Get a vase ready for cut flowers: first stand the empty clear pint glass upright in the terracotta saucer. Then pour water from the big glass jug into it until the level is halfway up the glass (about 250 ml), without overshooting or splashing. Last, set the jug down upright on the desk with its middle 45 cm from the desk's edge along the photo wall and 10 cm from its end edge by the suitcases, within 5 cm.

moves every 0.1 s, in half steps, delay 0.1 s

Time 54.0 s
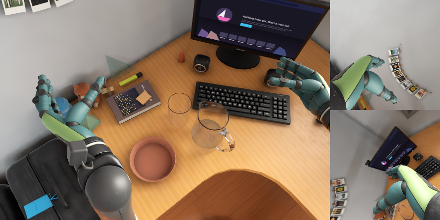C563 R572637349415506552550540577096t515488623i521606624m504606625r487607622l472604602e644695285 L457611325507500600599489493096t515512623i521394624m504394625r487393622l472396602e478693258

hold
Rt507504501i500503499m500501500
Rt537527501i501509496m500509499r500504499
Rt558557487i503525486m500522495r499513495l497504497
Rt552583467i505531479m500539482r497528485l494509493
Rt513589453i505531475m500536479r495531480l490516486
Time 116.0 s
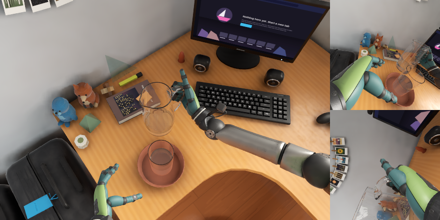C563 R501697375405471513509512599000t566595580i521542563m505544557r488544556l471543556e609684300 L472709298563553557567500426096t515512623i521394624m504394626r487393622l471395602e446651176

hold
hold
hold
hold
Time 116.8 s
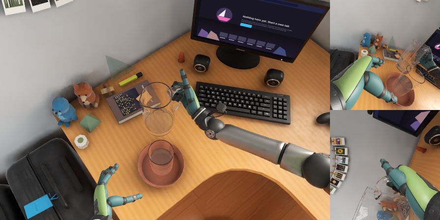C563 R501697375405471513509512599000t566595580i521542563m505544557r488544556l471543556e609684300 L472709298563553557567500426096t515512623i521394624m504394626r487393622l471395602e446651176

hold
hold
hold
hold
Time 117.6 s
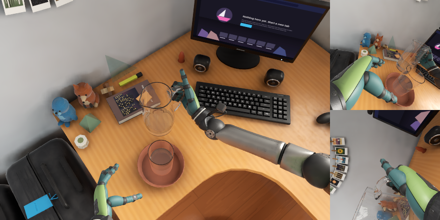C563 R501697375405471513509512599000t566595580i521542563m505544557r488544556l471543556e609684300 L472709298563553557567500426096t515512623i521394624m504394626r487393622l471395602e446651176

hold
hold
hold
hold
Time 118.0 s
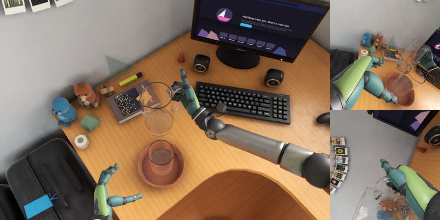C563 R501697375405471513509512599000t566595580i521542563m505544557r488544556l471543556e609684300 L472709298563553557567500426096t515512623i521394624m504394626r487393622l471395602e446651176

hold
hold
hold
hold
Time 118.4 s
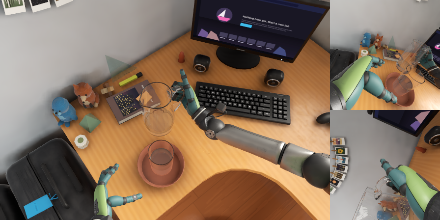C563 R501697375405471513509512599000t566595580i521542563m505544557r488544556l471543556e609684300 L472709298563553557567500426096t515512623i521394624m504394626r487393622l471395602e446651176

hold
hold
hold
hold
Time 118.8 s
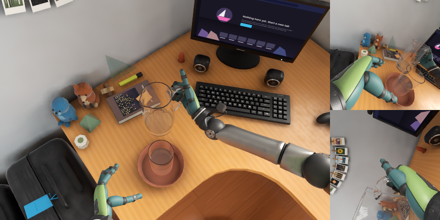C563 R501697375405471513509512599000t566595580i521542563m505544557r488544556l471543556e609684300 L472709298563553557567500426096t515512623i521394624m504394626r487393622l471395602e446651176

hold
hold
hold
hold
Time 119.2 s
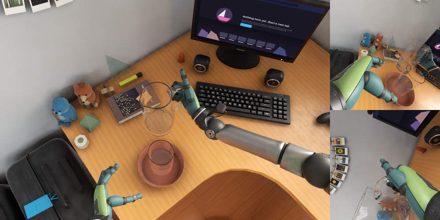C563 R501697375405471513509512599000t566595580i521542563m505544557r488544556l471543556e609684300 L472709298563553557567500426096t515512623i521394624m504394626r488393622l471395602e446651176

hold
hold
hold
hold
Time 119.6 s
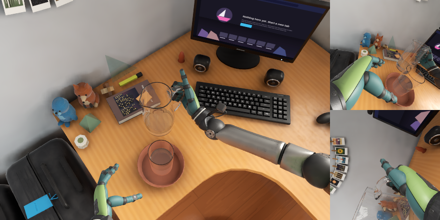C563 R501697375405471513509512599000t566595580i521542563m505544557r488544556l471543556e609684300 L472709298563553557567500426096t515512623i521394624m504394626r487393622l471395602e446651176

hold
hold
hold
hold
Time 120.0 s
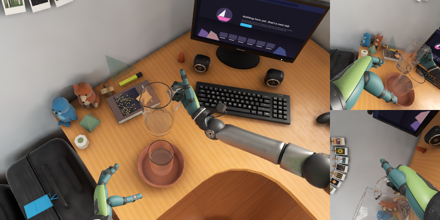C563 R501697375405471513509512599000t566595580i521542563m505544557r488544556l471543556e609684300 L472709298563553557567500426096t515512623i521394624m504394626r487393622l471395602e446651176

hold
hold
hold
hold
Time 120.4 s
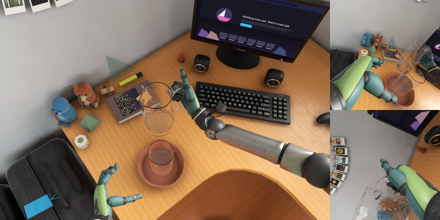C563 R501697375405471513509512599000t566595580i521542563m505544557r488544556l471543556e609684300 L472709298563553557567500426096t515512623i521394624m504394626r487393622l471395602e446651176

hold
hold
hold
hold
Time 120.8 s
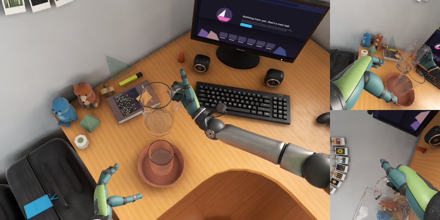C563 R501697375405471513509512599000t566595580i521542563m505544557r488544556l471543556e609684300 L472709298563553557567500426096t515512623i521394624m504394626r487393622l471395602e446651176

hold
hold
hold
hold
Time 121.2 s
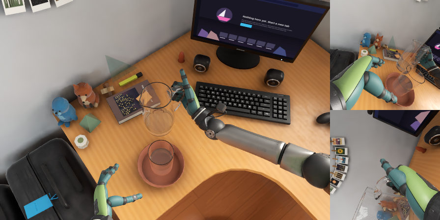C563 R501697375405471513509512599000t566595580i521542563m505544557r488544556l471543556e609684300 L472709298563553557567500426096t515512623i521394624m504394626r487393622l471395602e446651176

hold
hold
hold
hold
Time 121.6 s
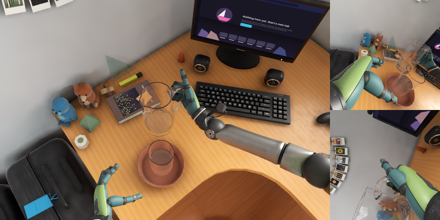C563 R501697375405471513509512599000t566595580i521542563m505544557r488544556l471543556e609684300 L472709298563553557567500426096t515512623i521394624m504394626r487393622l471395602e446651176

hold
hold
hold
hold
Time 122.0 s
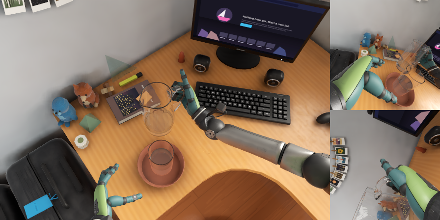C563 R501697375405471513509512599000t566595580i521542563m505544557r488544556l471543556e609684300 L472709298563553557567500426096t515512623i521394624m504394626r487393622l471395602e446651176

hold
hold
hold
hold
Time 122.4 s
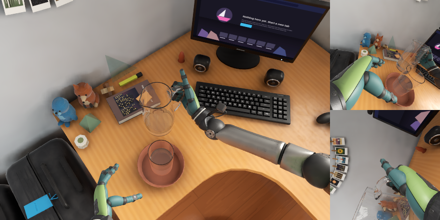C563 R501697375405471513509512599000t566595580i521542563m505544557r488544556l471543556e609684300 L472709298563553557567500426096t515512623i521394624m504394626r487393622l471395602e446651176

hold
hold
hold
hold
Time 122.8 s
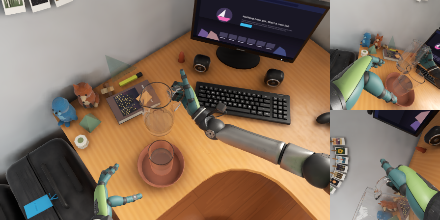C563 R501697375405471513509512599000t566595580i521542563m505544557r488544556l471543556e609684300 L472709298563553557567500426096t515512623i521394624m504394626r487393622l471395602e446651176

hold
hold
hold
hold
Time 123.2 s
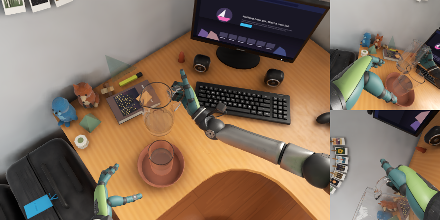C563 R501697375405471513509512599000t566595580i521542563m505544557r488544556l471543556e609684300 L472709298563553557567500426096t515512623i521394624m504394626r487393622l471395602e446651176

hold
Lt500502499i500497499m500499499
Lt500510496i500489495m500493496r500497498l500499499
Lt499517491i500478487m500486491r500489493l500494496
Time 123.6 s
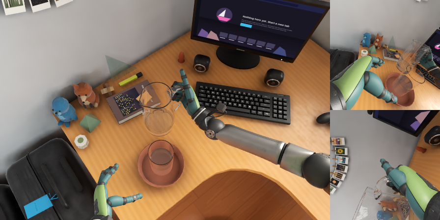C563 R501697375405471513509512599000t566595580i521542563m505544557r488544556l471543556e609684300 L472709298563553557567500426096t515514622i521391623m504392625r487392621l471395602e446651176

Lt501521486i500481487m500479486r500485490l499486489
Lt500516487i500485487m500486489r500484488l498483485
Lt500508492m500489491l499488489
Lt499503496r500491493
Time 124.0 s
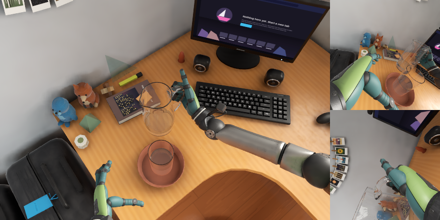C563 R501697375405471513509512599000t566595580i521542563m505544557r488544556l471543556e609684300 L472709298563553557567500426096t516535609i521373610m504374612r487377610l471382592e446651176

Lr500494495l499496495
Lt500498501i500503502m500502501r500501501l501501501
R494502499 L499498513501502498500t500495505i500506505m500505505r500505504
R489508500e484490506 L496498529502504494500r500504504
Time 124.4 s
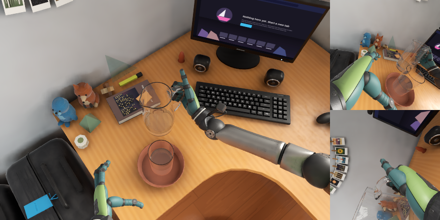C563 R501697375405471513510512599000t566595580i521542563m505544557r488544556l471543556e609684300 L472709299563553557567500426096t515535607i521372608m504371609r487372606l471380589e446651176

R486514498e476484509 L494500554507508490500i500505504m500505504r500503503
R486518498e471484507 L493500577511512485500t500497503m500503502r500502502
R486518498e471488503 L489498593512514483500t500497501i500503501
R491516501e476490501 L488496599512516483500t500501499i500500501e485544591
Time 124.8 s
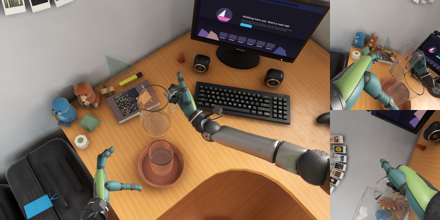C563 R498701375405470512509512599000t566595580i521542563m505544557r488544556l471543556e605681302 L471709312572543555561499421096t515530613i521378613m504377614r488376611l471381590e442656186

R497514501498500499500e481494498 L490496600512516481500t500499500i500501500m500501500e494550595
R500514500e484496497 L490498600512514481500t500493504i500504502m500503501e504550597
R500512500 L488498599512514483500t500499501i501500500m500500501e512550599
R498512499498500499500i501501496 L490498594511514485500t500498501i500502501m500501500e519546597
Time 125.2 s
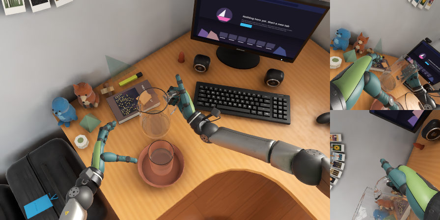C563 R498705375405471512509511599000t566595580i521542563m505544557r488544556l471543556e600680301 L468707336584526548550499413096t515526615i521381615m504379615r488377611l471381590e441669213

R500512500i501502504m501500506r500499505l500500504 L493498573510510487500t500505497i500497499m500498500e518534580
Ri501511526m500506531r500505530l500506521 L495498548506506492500t500502499i500498499e514520554
R507512505i501528538m500533551r499526546l498518530 L497498527m500499500
R512514514i503535535m500541546r499534542l498523528 L498500510501500498500
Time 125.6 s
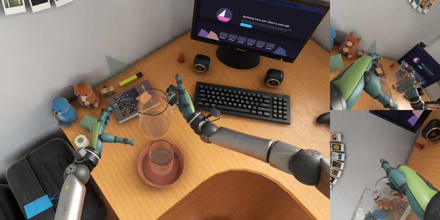C563 R498706375405471512510511599000t565596580i521550586m505548586r488546583l471547575e599679301 L468707348588518544544500410096t515529613i521378614m504377615r488377611l471381590e444674226

R524512519i503526517r499530522 L500500500
R536514522i499512506m500516506r499515506l498509505
R552514520i499507501m500505501r500506501l499505502
R561508515r500503501
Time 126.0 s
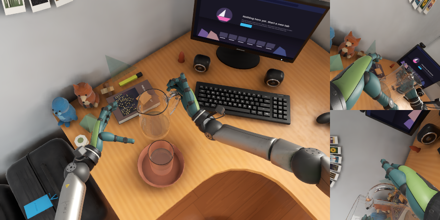C563 R504708379405471512510511599000t564596580i523576604m505583611r487576605l469566590e600679302 L468707348588517544544500410096t515529613i521378613m504377615r488377611l471381590e445675226

R565486515
R563462516
R563444516
R563440516502500501500e590484519
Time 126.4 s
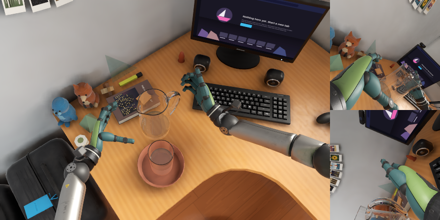C563 R517703383405471513510512599000t564596580i523580605m505584611r487578606l469568591e616680306 L468707348588517544544500410096t515529613i521378613m504377615r488377611l471381590e445674226

R555448515
R542458514
R525474508
R510490502
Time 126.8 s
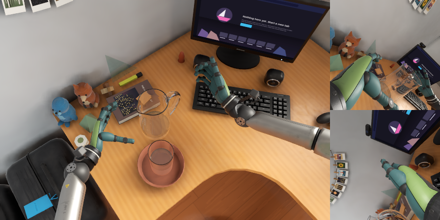C563 R528693386405471513510511599000t564596580i523580605m505584611r487578606l469568591e632677308 L468706348588517544544500410096t515529613i521378613m504377615r488377611l471381590e445674226

hold
hold
L518504508
L538508518
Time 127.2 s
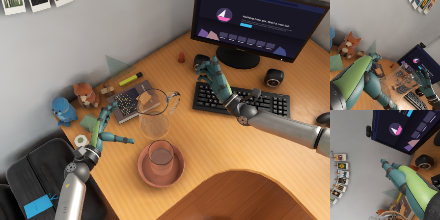C563 R529692386405471513510511599000t564596580i523580605m505584611r487578606l469568591e634677308 L469707349588517544544500410096t515529613i521378613m504377615r488377611l471381590e445675226

L556512526
L564512527
L563512527499502502500
L551510524
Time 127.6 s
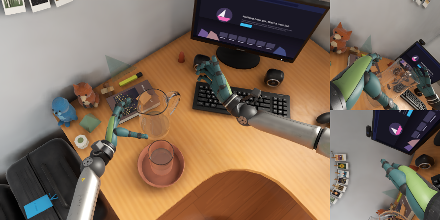C563 R529692386405471513510511599000t564596580i523580605m505584611r487578606l469568591e634677308 L480709354588517544544500410096t515529613i521378613m504377615r488377611l471381590e448678230

L542508520500500500500
L537506516
L529504514
L521506511
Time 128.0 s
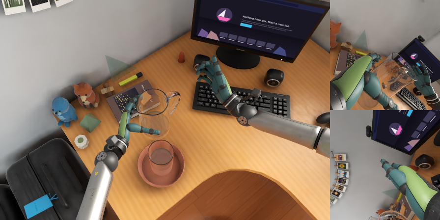C563 R529692386405471513510511599000t564596580i523580605m505584611r487578606l469568591e634677308 L489711358589517543544500410096t515529613i521378613m504377615r488377611l471381590e451681234

L511504505
hold
L500498500
Lt500497501i500503502m500503502r500503502l500503503
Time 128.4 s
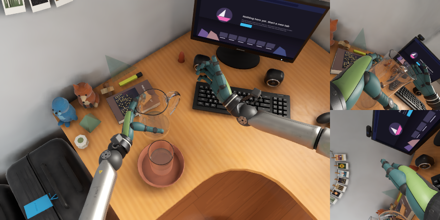C563 R529692386405471513510511599000t564596580i523580605m505584611r487578606l469568591e634677308 L491711359589517543544500410096t515529613i521378613m504377615r488377611l471381590e452682236

Lt500493504i500508506m500509506r500508506l501508507
Lt500489507i500512508m500512508r500512508l500512509
Lt500492505i500512508m500512508r500512508l500511509
Li500513507m500512505r500513505l500510507
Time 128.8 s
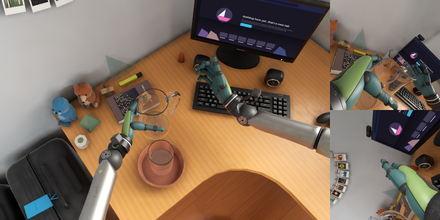C563 R529692386405471513510511599000t564596580i523580605m505584611r487578606l469568591e634677308 L491711359589517543544500410096t515521618i521386620m504387622r488386618l472391598e452682236

Lt500497501i500513504m500513502r500512503l501510506
Lt500495503i500502501m500512501r499500500
Lt500493503m500500501r500497500l500506503
Lt500491504l500494497
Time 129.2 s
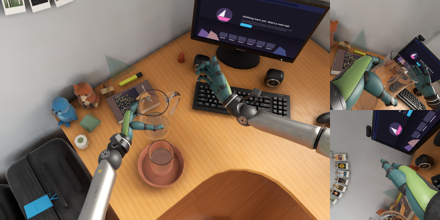C563 R529692386405471513510511599000t564596580i523580605m505584611r487578606l469568591e634677308 L491711359588518543544500410096t515515622i521393624m504398625r487393621l472401605e452682236

Lt500492502m500498500
Lt500487503i500508503m500506500r500502501l500499499
Lt501473504i499517505m500512500r500504501l500501501
Lt501461502i499524505m500516500r500506502l500502501
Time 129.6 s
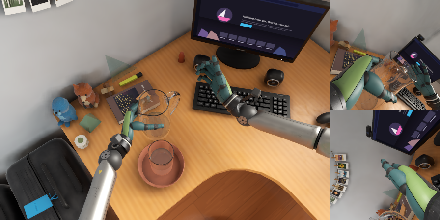C563 R529692386405471513510511599000t564596580i523580605m505584611r487578606l469568591e634677308 L491711359589518543544500410096t515511623i521393624m504396625r487392621l472398603e452682236

Lt501461502r500505501l500502501
Lt501456503i499524505m500518500r500505501l500501500
L502496501m500519500l499498499
L502488501i500522504r500505501l499497498
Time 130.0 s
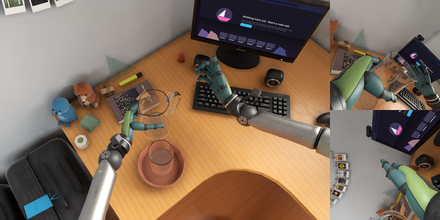C563 R529692386405471513510511599000t564596580i523580605m505584611r487578606l469568591e634677308 L491711359589517543544500410096t515511623i521396625m504397625r487395622l473399604e452682236

L502476501
L500464500
L497456501t506454504m501516500r501503501l500498499
L500460500t510454504i499521504e475470502
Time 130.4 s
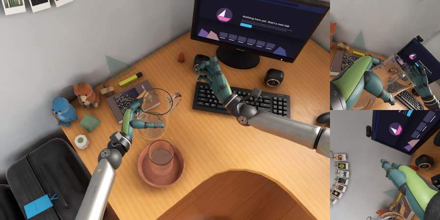C563 R529692386405471513510511599000t564596580i523580605m505584611r487578606l469568591e634677308 L491706359588518543544500410096t508513622i521397625m502399625r487396622l472396602e449678235

L500464500t513454504i499520504r500504501e479474504
L500474500e486482503
Lr500502500e493490501
hold
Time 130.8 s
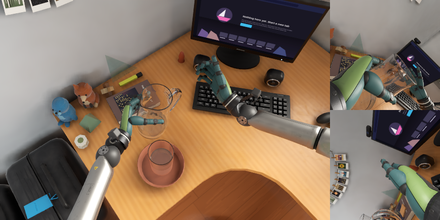C563 R529692386405471513510511599000t564596580i523580605m505584611r487578606l469568591e634677308 L491701359588518543544500410096t513513623i520397625m502399626r487396622l472395602e446675236

hold
hold
Li499520504r500503501
L500494500
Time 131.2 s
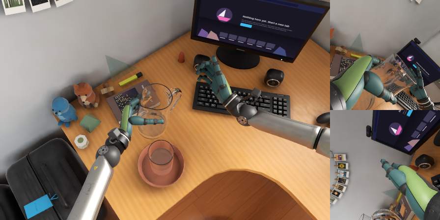C563 R529692386405471513510511599000t564596580i523580605m505584611r487578606l469568591e634677308 L491701359589518543544500410096t513513623i520397625m502399626r487396622l472395602e446674236

hold
hold
L501494498
hold
